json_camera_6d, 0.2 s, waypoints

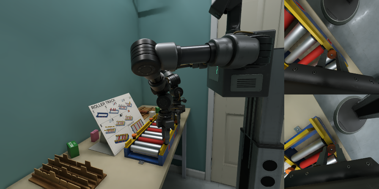R 236 186 986, 5 98 18, 73 9 -67, 25. L 123 236 739, 5 98 18, 25 16 -96, 27. Base. Camera 452, -5 -98 -18
{"right": {"position": [0.236, 0.186, 0.986], "rotation": [0.679, -0.163, 0.716, 0.733, 0.088, -0.674], "gripper": 0.025}, "left": {"position": [0.123, 0.236, 0.739], "rotation": [0.968, -0.090, 0.233, 0.245, 0.162, -0.956], "gripper": 0.027}, "base": [0.000, 0.000, 0.000]}

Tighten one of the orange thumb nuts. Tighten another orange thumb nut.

{"right": {"position": [0.236, 0.186, 0.986], "rotation": [0.892, -0.122, 0.435, 0.449, 0.140, -0.883], "gripper": 0.022}, "left": {"position": [0.123, 0.235, 0.740], "rotation": [0.993, -0.027, -0.116, -0.110, 0.183, -0.977], "gripper": 0.022}, "base": [0.000, 0.000, 0.000]}
